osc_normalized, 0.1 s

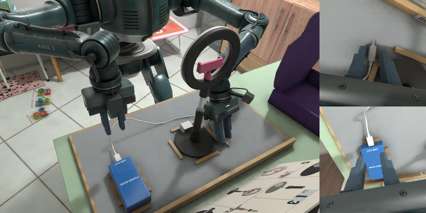R 487 -271 149, 13 -2 -99, 0 100 -2, 27. L 581 44 35, 48 -3 -88, 15 -98 11, 25. Base. Camera 878 -368 598, -62 36 -69, 48 88 3

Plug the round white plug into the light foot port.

[0.000, 0.000, 0.000, 0.000, 0.000, 0.000, 0.51, 0.004, 0.000, -0.003, 0.000, 0.000, 0.000, 0.55, 0.000, 0.000, 0.000]
